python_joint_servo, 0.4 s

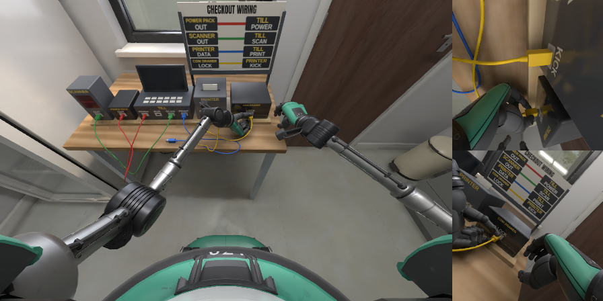R joints 23 52 -35 111 6 -37 51, 575 -212 880, 49 9 -87, 85 15 50, 31, tips 15 24 125, 21 69 125, 4 70 125, -12 70 121, -28 71 109. L joints 38 -1 -31 71 41 -55 151, 620 -103 850, 59 -81 -5, 10 1 100, 2, tips 14 -36 124, 16 -59 126, 7 -45 63, -10 -43 56, -22 -42 51. Torso joints 261. Base. Head 0 49. Camera 122 0 1304, 58 0 -82, 0 -100 0
right.servo_j([0.397, 0.913, -0.603, 1.945, 0.106, -0.643, 0.893])
right.gripper.move(0.031)
right.move_thumb(0.015, 0.024, 0.125)
right.move_index(0.021, 0.069, 0.125)
right.move_middle(0.004, 0.070, 0.125)
right.move_ring(-0.012, 0.070, 0.121)
right.move_little(-0.028, 0.071, 0.109)
left.servo_j([0.659, -0.014, -0.538, 1.233, 0.723, -0.962, 2.644])
left.gripper.move(0.002)
left.move_thumb(0.014, -0.036, 0.124)
left.move_index(0.016, -0.059, 0.126)
left.move_middle(0.007, -0.045, 0.063)
left.move_ring(-0.010, -0.043, 0.056)
left.move_little(-0.022, -0.042, 0.051)
torso.move(0.261)
base.move(0.000, 0.000, 0.000)
head.move(-0.001, 0.849)

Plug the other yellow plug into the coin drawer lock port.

right.servo_j([0.400, 0.911, -0.605, 1.941, 0.108, -0.642, 0.891])
right.move_index(0.021, 0.070, 0.125)
right.move_ring(-0.012, 0.069, 0.121)
right.move_little(-0.028, 0.072, 0.109)
left.servo_j([0.675, -0.021, -0.534, 1.206, 0.730, -0.954, 2.633])
left.gripper.move(0.000)
left.move_thumb(0.019, -0.071, 0.107)
left.move_index(0.023, -0.024, 0.107)
left.move_middle(0.007, -0.044, 0.064)
left.move_ring(-0.010, -0.043, 0.057)
left.move_little(-0.021, -0.041, 0.052)
head.move(-0.003, 0.848)
